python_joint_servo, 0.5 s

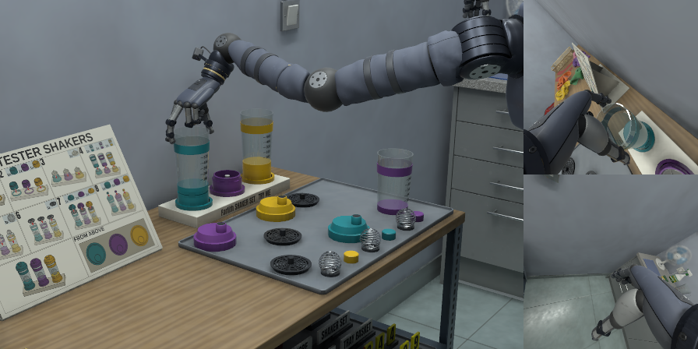R joints 100 19 -71 88 -116 98 -116, 589 -31 449, 0 0 -100, 100 0 0, 96, tips 15 -12 123, 21 106 124, 4 106 125, -13 107 122, -28 104 102. L joints 52 53 -11 45 3 -98 80, 465 755 211, 1 1 -100, 45 -89 0, 96, tips 16 11 123, 23 -104 125, 6 -105 125, -10 -40 66, -22 -39 60. Torso joints 780. Base. Camera -1439 1007 738, 93 -21 -31, -22 -98 0
right.servo_j([1.753, 0.329, -1.243, 1.542, -2.018, 1.711, -2.033])
right.gripper.move(0.096)
right.move_thumb(0.015, -0.012, 0.123)
right.move_index(0.021, 0.106, 0.124)
right.move_middle(0.004, 0.106, 0.125)
right.move_ring(-0.013, 0.107, 0.122)
right.move_little(-0.028, 0.104, 0.102)
left.servo_j([0.908, 0.933, -0.186, 0.782, 0.052, -1.707, 1.397])
left.gripper.move(0.096)
left.move_thumb(0.016, 0.011, 0.123)
left.move_index(0.023, -0.104, 0.125)
left.move_middle(0.006, -0.105, 0.125)
left.move_ring(-0.010, -0.040, 0.066)
left.move_little(-0.022, -0.039, 0.060)
torso.move(0.780)
base.move(0.000, 0.000, 0.000)

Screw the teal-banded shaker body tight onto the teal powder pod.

right.servo_j([1.752, 0.330, -1.242, 1.541, -2.018, 1.710, -2.035])
left.servo_j([0.950, 0.915, -0.205, 0.730, 0.025, -1.721, 1.428])
left.gripper.move(0.066)
left.move_thumb(0.016, -0.015, 0.125)
left.move_index(0.023, -0.087, 0.126)
left.move_middle(0.006, -0.088, 0.125)
left.move_ring(-0.010, -0.040, 0.064)
left.move_little(-0.021, -0.039, 0.058)
